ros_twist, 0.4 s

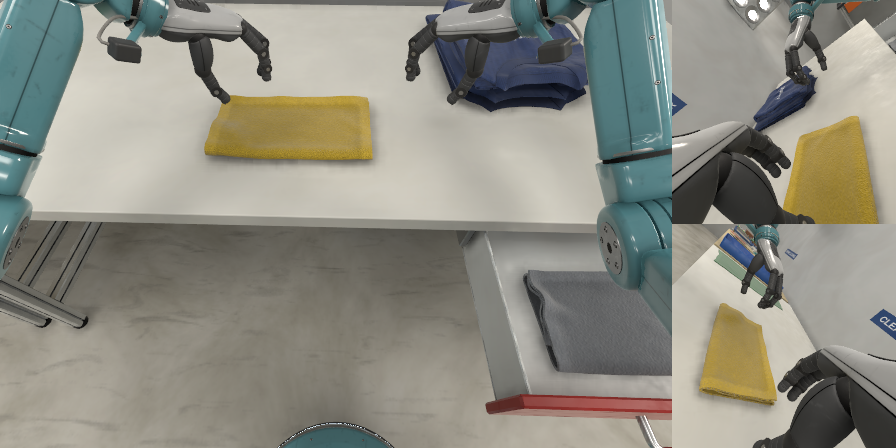R 658 -151 927, 12 17 -98, 55 81 21, 57, tips 15 11 124, 21 83 125, 4 83 125. L 659 145 927, 12 -18 -98, -55 81 -21, 57, tips 15 -11 124, 21 -83 126, 4 -83 125. Base. Head 0 56. Camera 198 1 1218, 56 0 -83, 0 -100 0

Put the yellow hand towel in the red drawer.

right_twist: {linear: {x: 0.000, y: 0.000, z: 0.000}, angular: {x: 0.00, y: 0.00, z: 0.00}}
right_gripper: {position: 0.058}
right_thumb: {thumb_x: 0.000, thumb_y: 0.000, thumb_z: 0.000}
right_index: {index_x: 0.000, index_y: 0.000, index_z: 0.000}
right_middle: {middle_x: 0.000, middle_y: 0.000, middle_z: 0.000}
left_twist: {linear: {x: 0.000, y: 0.000, z: 0.000}, angular: {x: 0.00, y: 0.00, z: 0.00}}
left_gripper: {position: 0.058}
left_thumb: {thumb_x: 0.000, thumb_y: 0.000, thumb_z: 0.000}
left_index: {index_x: 0.000, index_y: 0.000, index_z: 0.000}
left_middle: {middle_x: 0.000, middle_y: 0.000, middle_z: 0.000}
cmd_vel: {linear: {x: 0.036, y: 0.180}, angular: {z: 0.009}}
head: {pan: 0.00, tilt: 0.00}
